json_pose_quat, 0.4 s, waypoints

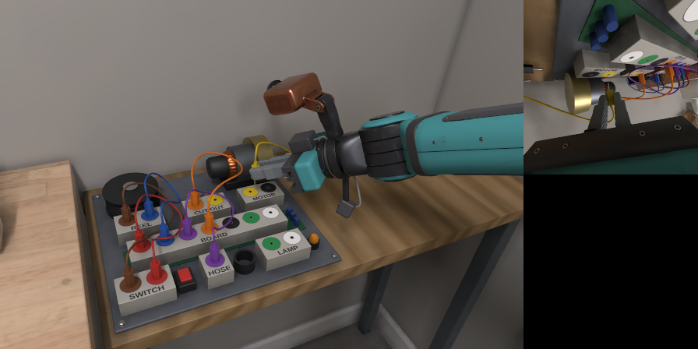R 607 288 75, 51 73 -46, -82 57 0, 13. Camera 52 408 461, 80 -18 -57, -18 -98 5
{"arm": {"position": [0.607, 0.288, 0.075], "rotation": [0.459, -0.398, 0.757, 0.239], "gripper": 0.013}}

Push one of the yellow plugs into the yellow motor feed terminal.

{"arm": {"position": [0.607, 0.295, 0.063], "rotation": [0.461, -0.398, 0.756, 0.240], "gripper": 0.000}}
